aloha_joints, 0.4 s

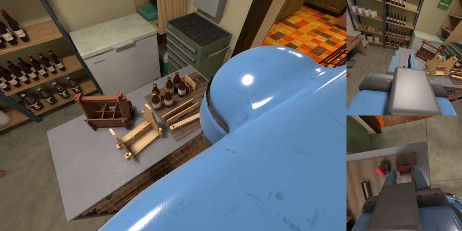R joints 69 27 56 -15 -61 36, 250 -787 49, -7 -43 -90, -99 17 0, 47. L joints 96 -6 143 100 -109 -40, 270 402 445, 96 -24 -13, -24 -97 5, 26. Torso joints 826. Base. Camera 79 -51 878, 37 -39 -84, -72 -69 0
[1.673, -0.103, 2.499, 1.743, -1.900, -0.690, 0.28, 1.198, 0.473, 0.983, -0.260, -1.073, 0.627, 0.50, 0.826, 0.000, 0.000, 0.000]

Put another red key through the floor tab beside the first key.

[1.673, -0.104, 2.501, 1.743, -1.900, -0.690, 0.28, 1.198, 0.473, 0.984, -0.260, -1.074, 0.626, 0.08, 0.826, 0.000, 0.000, 0.000]
